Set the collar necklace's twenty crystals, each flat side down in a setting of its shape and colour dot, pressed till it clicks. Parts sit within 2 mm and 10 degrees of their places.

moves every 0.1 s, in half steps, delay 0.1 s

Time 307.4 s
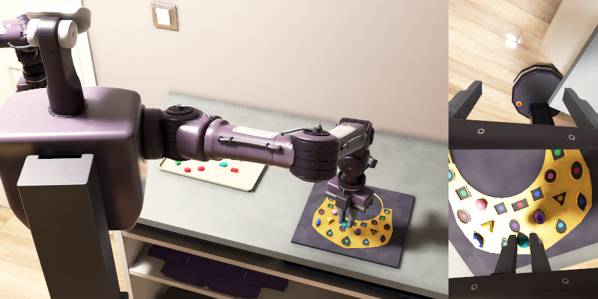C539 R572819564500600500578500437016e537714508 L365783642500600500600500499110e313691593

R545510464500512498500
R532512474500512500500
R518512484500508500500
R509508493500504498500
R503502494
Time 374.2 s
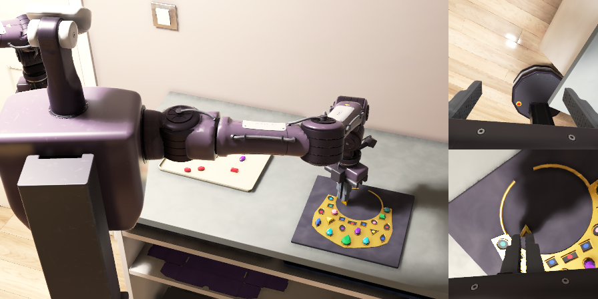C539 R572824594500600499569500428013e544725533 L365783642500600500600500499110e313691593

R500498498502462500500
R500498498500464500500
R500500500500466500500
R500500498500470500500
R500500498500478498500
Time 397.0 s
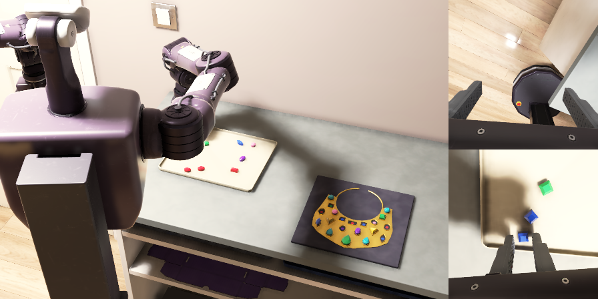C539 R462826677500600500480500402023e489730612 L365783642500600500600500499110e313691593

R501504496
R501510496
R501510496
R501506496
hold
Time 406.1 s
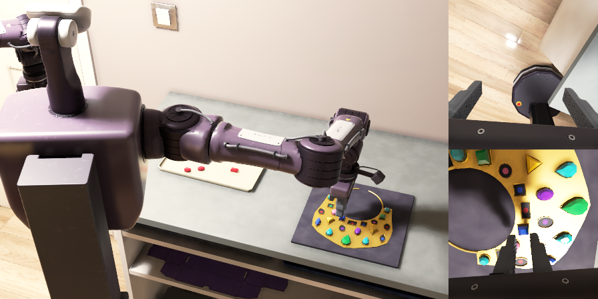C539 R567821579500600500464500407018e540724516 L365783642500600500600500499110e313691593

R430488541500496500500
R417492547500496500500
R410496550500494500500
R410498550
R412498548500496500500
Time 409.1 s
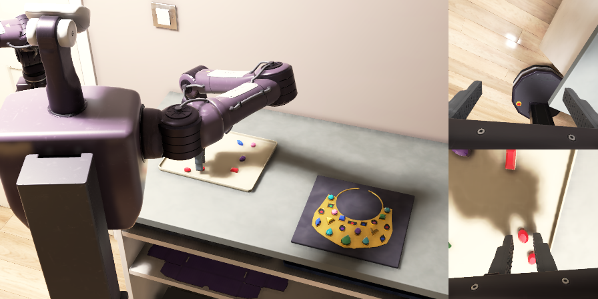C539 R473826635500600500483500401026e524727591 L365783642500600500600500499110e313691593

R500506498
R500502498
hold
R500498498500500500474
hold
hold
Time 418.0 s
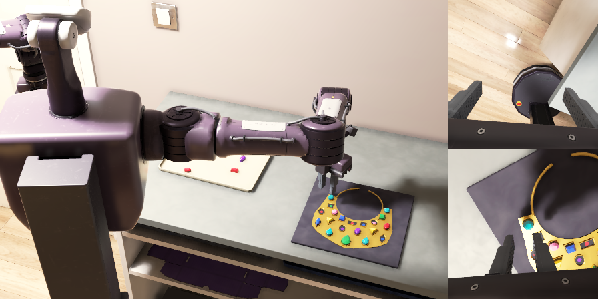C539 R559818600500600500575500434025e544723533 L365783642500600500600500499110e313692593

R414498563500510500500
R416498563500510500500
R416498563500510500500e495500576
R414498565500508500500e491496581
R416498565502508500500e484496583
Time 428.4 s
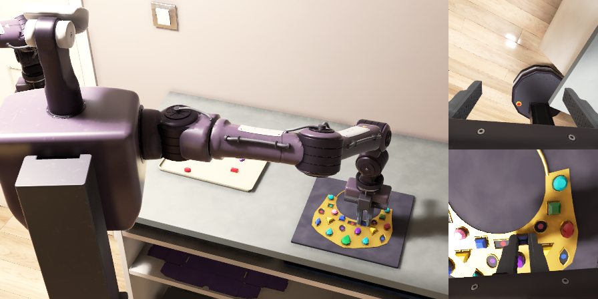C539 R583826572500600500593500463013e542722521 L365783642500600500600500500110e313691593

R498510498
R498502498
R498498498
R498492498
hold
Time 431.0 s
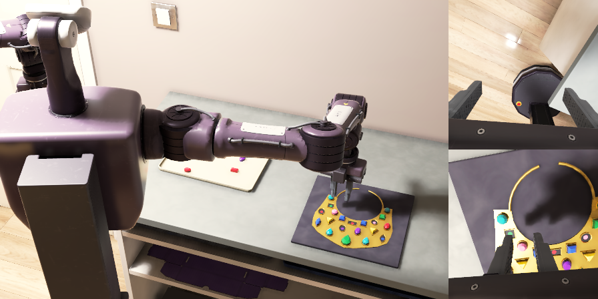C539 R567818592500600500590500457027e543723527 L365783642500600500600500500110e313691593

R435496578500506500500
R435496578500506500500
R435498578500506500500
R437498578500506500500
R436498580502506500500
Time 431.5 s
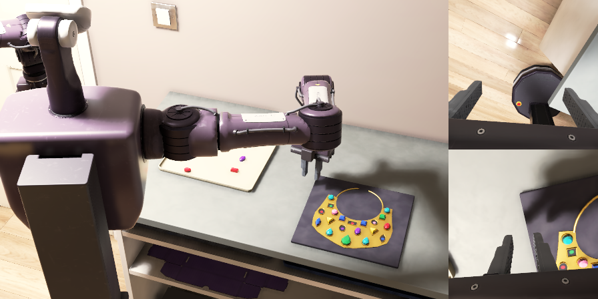C539 R550818614500600499588500452027e544723546 L365783642500600500600500499110e313691593

R434498580502506500500
R435498578500506500500e476498585
R435498576500506500500e471496591
R436496580502506500500
R437500578500506500500
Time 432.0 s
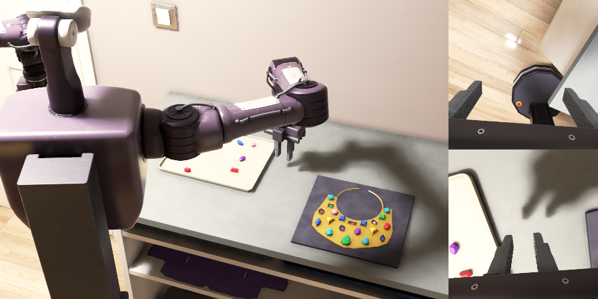C539 R532819637500600500585500447027e539723568 L365783642500600500600500500110e313691593

R437504576500506498500
R442508567500506498500
R452512556502504500500
R464516541502504500500
R474520529500504500500
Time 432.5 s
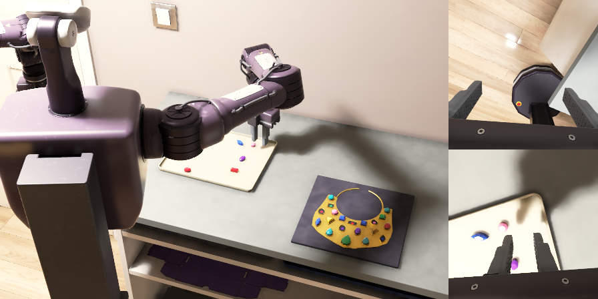C539 R516821657500600500582500442027e527726588 L365783642500600500600500500110e313691593

R483518518500504500500
R491512509
R496506501
hold
hold
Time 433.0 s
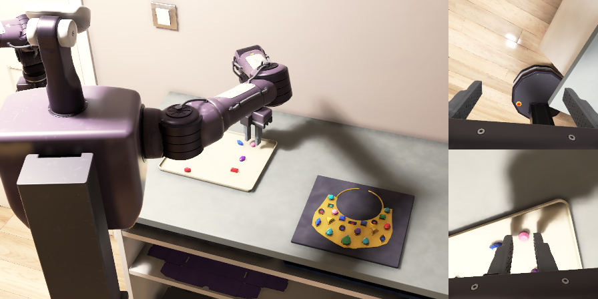C539 R512825662500600499580500440027e521729594 L365783642500600500600500499110e313691593

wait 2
R498504498
R501510496
R501510496
R498506498
hold
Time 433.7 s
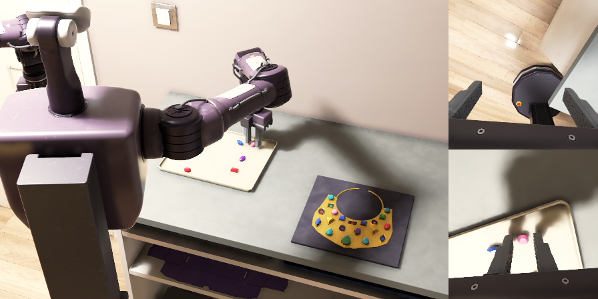C539 R513827662500600499580500440027e521729594 L365783642500600500600500500110e313691593

hold
R499498496502500500473
hold
hold
R498498498
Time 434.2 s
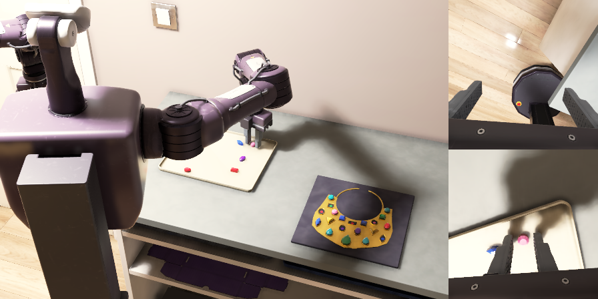C539 R512828662500600500580500440027e521730593 L365783642500600500600500499110e313691593

hold
hold
R498496498
R498486498
R501474496
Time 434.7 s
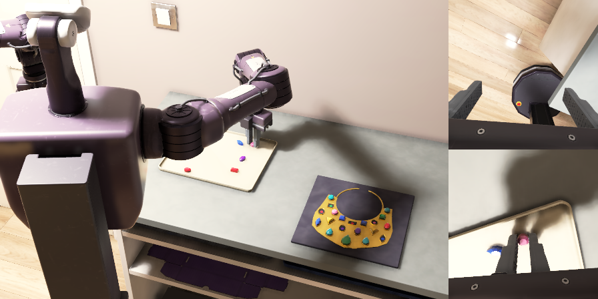C539 R512827662500600500580500440014e521730594 L365783642500600500600500500110e313691593

R506468489
R513466480
R527472465
R541478451
R554484435
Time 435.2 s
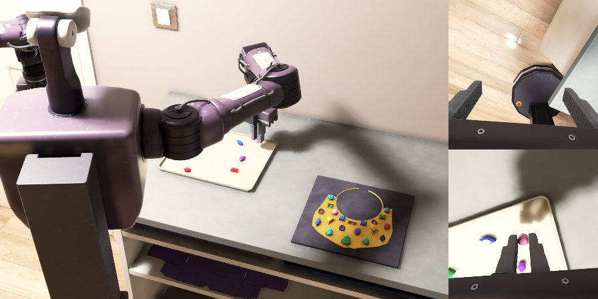C539 R517820657500600500580500440014e526726588 L365783642500600500600500499110e313691593

R563490422
R568496419
R568498419
R568498419
R566498418
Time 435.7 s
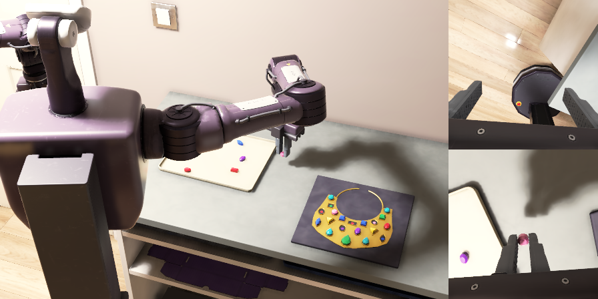C539 R536818636500600501580501440014e539724568 L365783642500600500600500499110e313691593

R566498418
R568498419
R568498419
R566498418
R566498420
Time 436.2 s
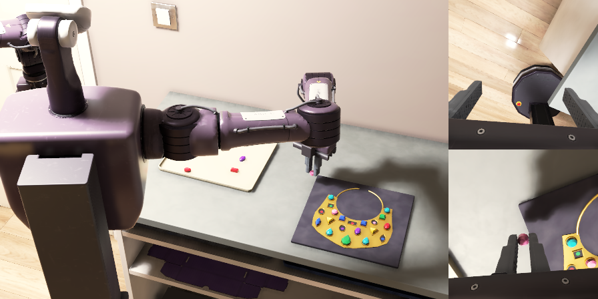C539 R555818614500600500580501440014e544723547 L365783642500600500600500499110e313691593

R568498421
R568498419e497502453
R568498419e496508457
R568500421
R565502422
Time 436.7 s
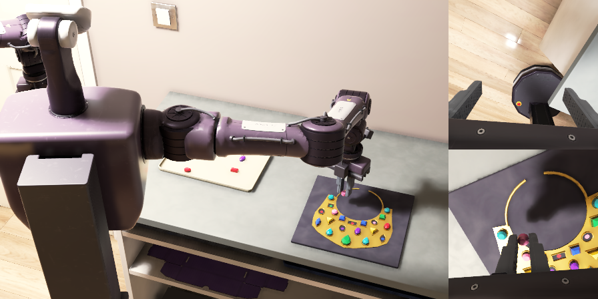C539 R574818592499600500580501440014e544723531 L365783642500600500600500499110e313691593

R559506427498500498500
R549508440
R535510454
R525512467
R515512478
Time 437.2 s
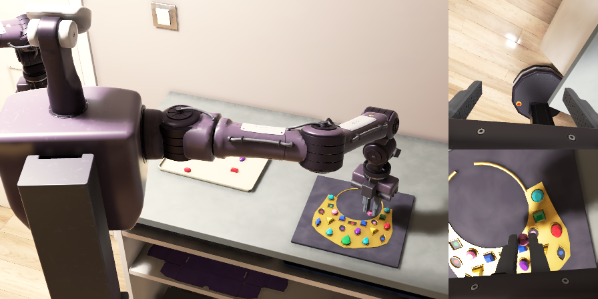C539 R588821576500600500580500440014e543723525 L365783642500600500600500499110e313691593

R510508489
R503502494
hold
R496498497
hold
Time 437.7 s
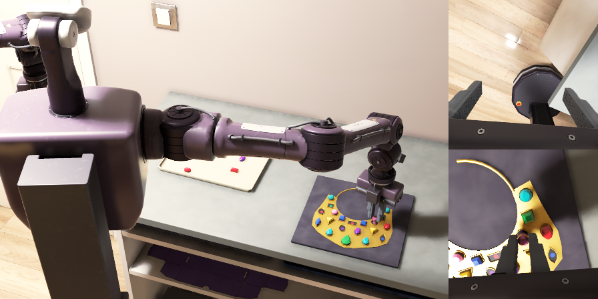C539 R590823574500600500580499440014e543722525 L365783642500600500600500499110e313691593

hold
R498506498
R498512498
R498510500502502500500
R496506497
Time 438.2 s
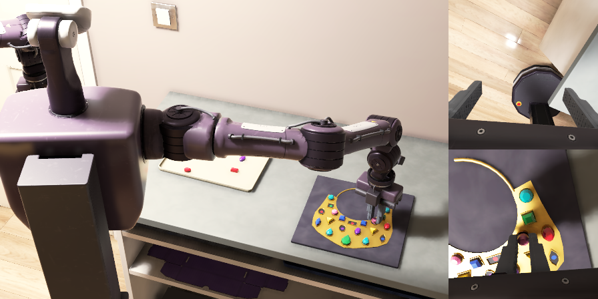C539 R590825574500600500580500440014e543723526 L365783642500600500600500500110e313691593

R496504497500500500500
R498504498
R498508498
R498512498
R498516498
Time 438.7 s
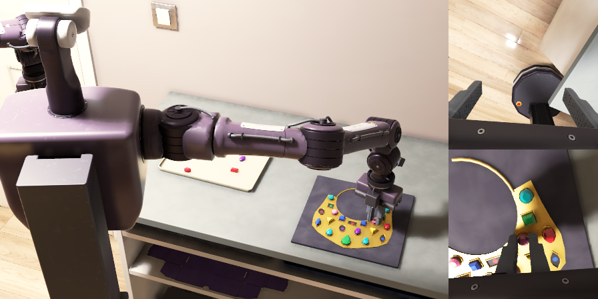C539 R590826574500600500580500440014e543723527 L365783642500600500600500499110e313691593

R498520498
hold
hold
R496510497
R496502497
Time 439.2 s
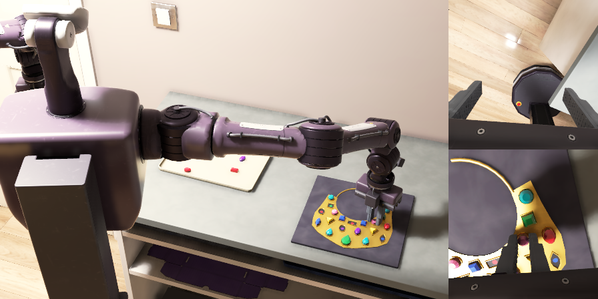C539 R590826574501600500580499439014e543723528 L365783642500600500600500499110e313691593

R496498497
R496492497
hold
hold
hold
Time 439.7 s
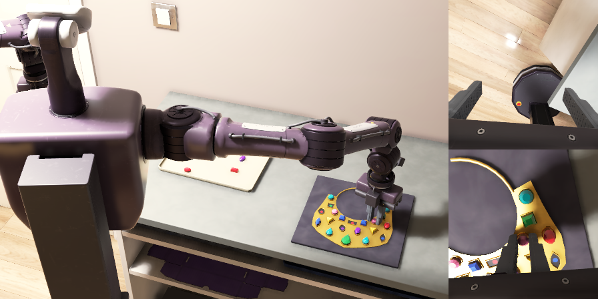C539 R590826574500600500580500440014e543723526 L365783642500600500600500499110e313691593

hold
hold
R498500498
R498502498500500500510
R498500498500500500505
hold
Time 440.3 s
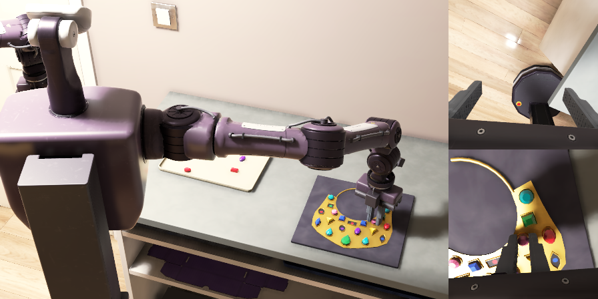C539 R590826574500600500580500440014e543722527 L365783642500600500600500500110e313691593

hold
R498496500
R498486500
R496476499
R490472503
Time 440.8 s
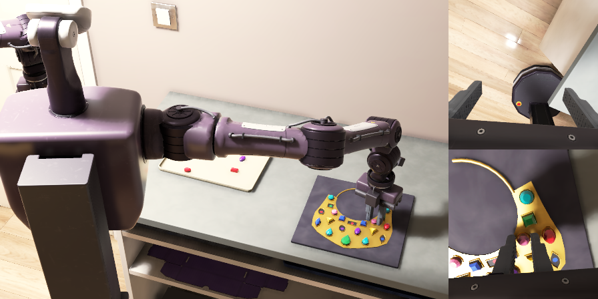C539 R590825574500600500580500440019e543722526 L365783642500600500600500499110e313691593

R482472510500500500506e497506494
R466478526
R452484538
R436488550
R425490558
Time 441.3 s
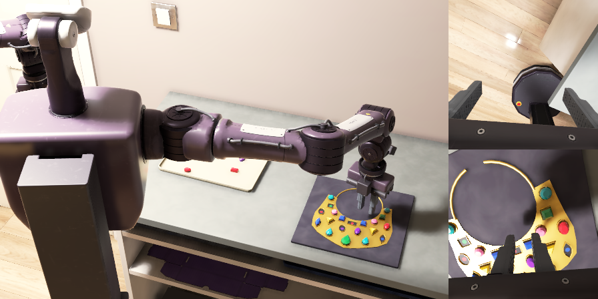C539 R584819579500600500580500440025e543723524 L365783642500600500600500500110e313691593

R421494562
R420498564
R420498564
R420498564
R421498562
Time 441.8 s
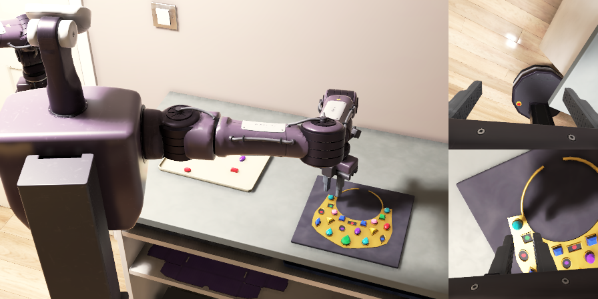C539 R562818597500600500580500440025e544723530 L365783642500600500600500500110e313691593

R421498562
R421498562
R421498562500498500500
R421498562
R420498564
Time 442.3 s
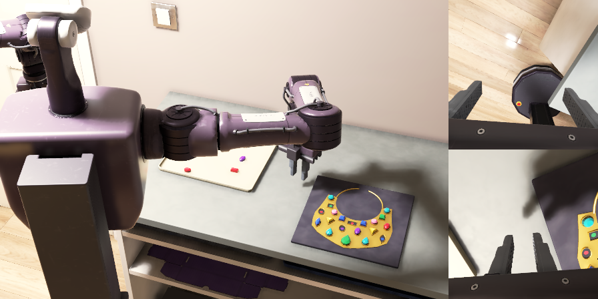C539 R541818615500600499580499440025e544723546 L365783642500600500600500499110e313691593

R421498562e485498577
R421498562e480494582
R422500564
R425504562
R430508553
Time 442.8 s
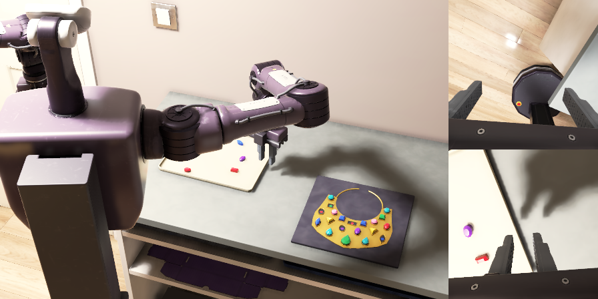C539 R519819633500600499580500440025e539723567 L365783642500600500600500500110e313691593

R441514544
R457516532
R469518522
R480516513502498500500
R489514507
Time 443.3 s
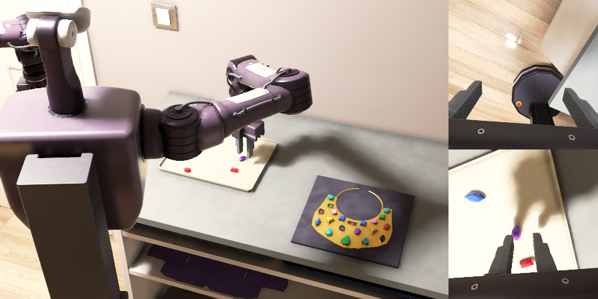C539 R505823644500600499580499440025e532726582 L365783642500600500600500499110e313691593

R494508501
hold
hold
R500504498
R502510498
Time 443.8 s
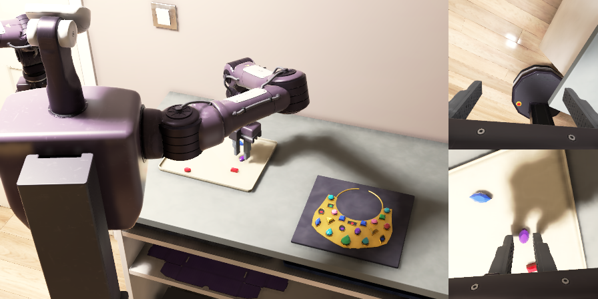C539 R503825646500600500581500441025e531727583 L365783642500600500600500500110e313691593

R500510498
R498506498
R498504498
hold
hold
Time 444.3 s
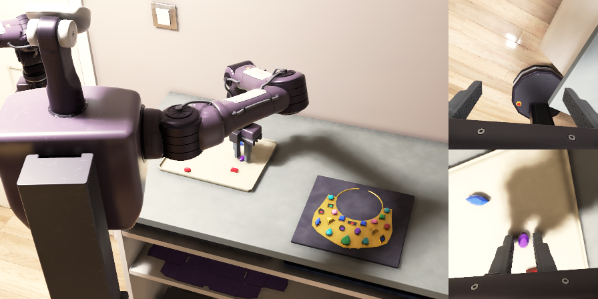C539 R504828646500600500581500441025e530727584 L365783642500600500600500500110e313691593

R498496498500500500475
hold
hold
hold
hold
hold
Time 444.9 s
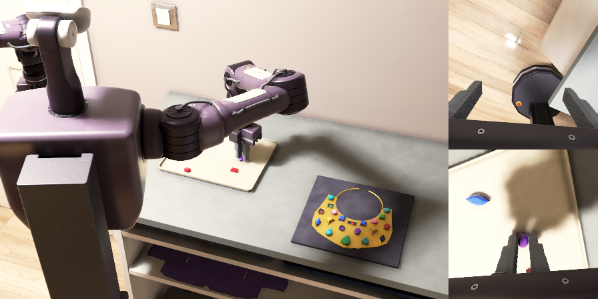C539 R504828646500600500581500441014e530727584 L365783642500600500600500499110e313691593

hold
R498486498
R501474496
R505468491500498500500
R513468482500494500500
R525472467500492500500
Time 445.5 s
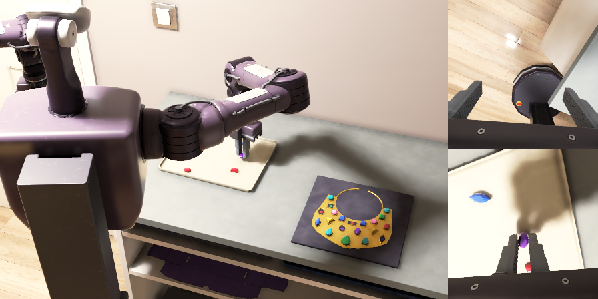C539 R504823645500600500581500441014e531726582 L365783642500600500600500499110e313691593

R537478453500492500500
R549484436500490500500
R559490426500488500500
R563496422500488500500
R563498422500490500500
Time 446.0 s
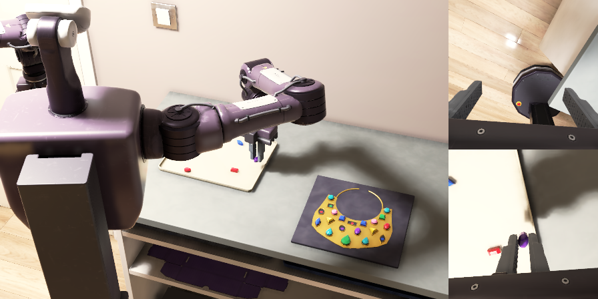C539 R516818631500600500586500449014e540724566 L365783642500600500600500499110e313691593

R562498422500490500500
R562498422500490500500
R562498422498490500500
R562498422498490500500
R562500422500490500500
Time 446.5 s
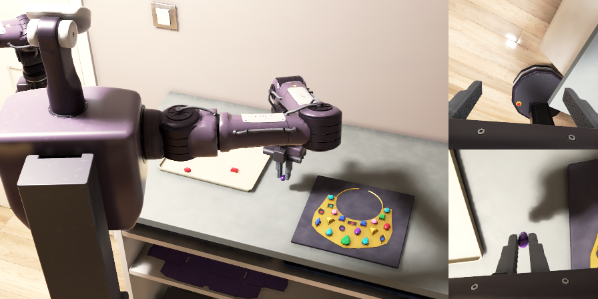C539 R534818610500600500591500458014e544723541 L365783642500600500600500499110e313691593

R562500422500490500500e493504424 Le504498503
R562498422500488498500
R560498422500488498500
R562500420500490500500
R561502424500490500500
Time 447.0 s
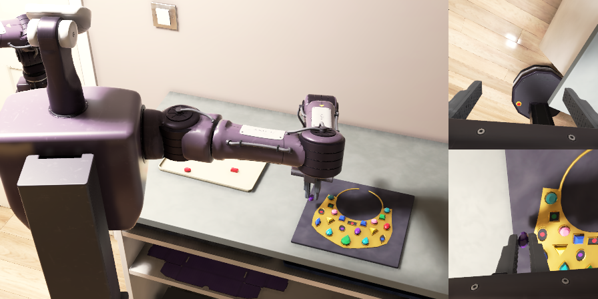C539 R552818588500600500595500468014e542723520 L365783642500600500600500499110e313691593

R554506433500490500500e489498464
R544510444500490500500e491502475
R532512456500490498500
R525512469500492498500
R515510480500494500500
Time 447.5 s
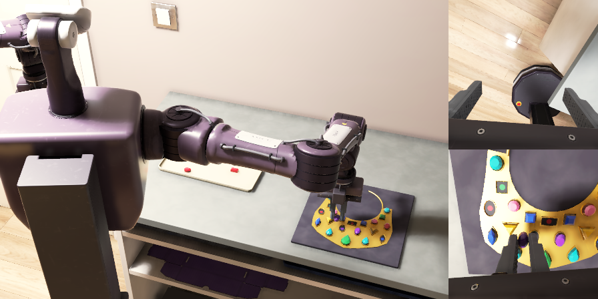C539 R566821572500600500597500477014e538722510 L365783642500600500600500499110e313691593

R508508487500496500500
hold
hold
hold
R498506500
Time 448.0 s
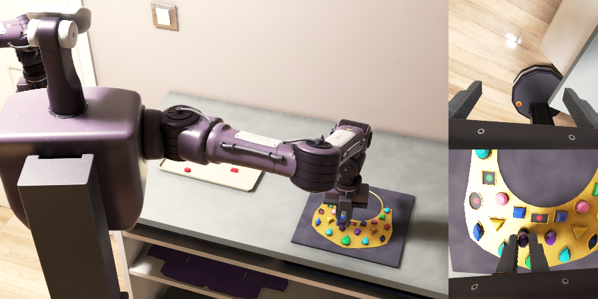C539 R568823569500600500598500481014e538722509 L365783642500600500600500499110e313691593

R498512500
R498510498500502500500
R498506498
R498504498
R496504497
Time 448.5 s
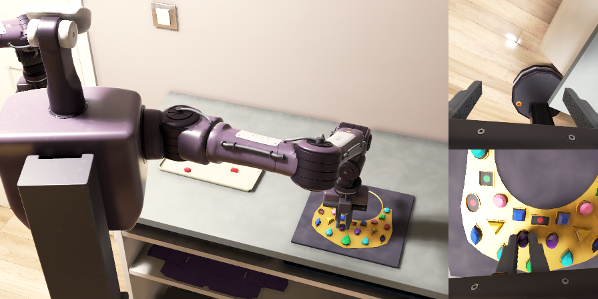C539 R568826569500600500598500480014e538722510 L365783642500600500600500500110e313691593

R496508497
R498514498
R498516498
R498518498
R498520498
